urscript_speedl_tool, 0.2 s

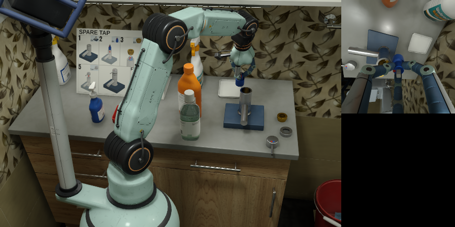R 223 867 1265, 3 97 22, 42 -21 88, 17, tips 0 -16 145, 15 9 145, -15 8 146. Camera 1069, -4 64 77, 100 6 0

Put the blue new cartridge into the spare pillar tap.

speedl(in_tool([-0.098, -0.072, -0.057, 0.08, -0.05, 0.81]), a=5)
rq_move(250)
set_thumb([0.000, 0.000, 0.000])
set_index([0.000, 0.000, 0.000])
set_middle([0.000, 0.000, 0.000])
